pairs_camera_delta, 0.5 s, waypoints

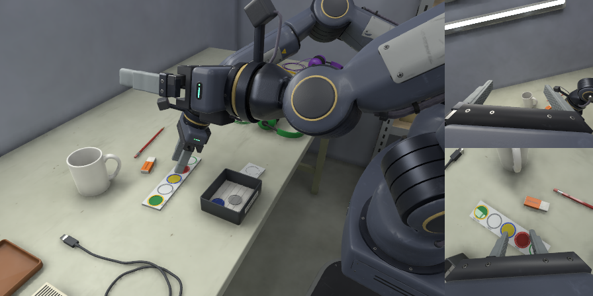R -114 37 799, -40 81 43, -25 -54 80, 45. L -81 -99 430, -83 -25 51, 56 -22 80, 110. Camera 1269, -2 -82 -57

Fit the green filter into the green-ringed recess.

R: position x=-34 y=+47 z=-74 rotation rx=-1.6 ry=-4.1 rz=+5.9 | L: position x=+0 y=+0 z=+0 rotation rx=+0.0 ry=+0.0 rz=+0.1
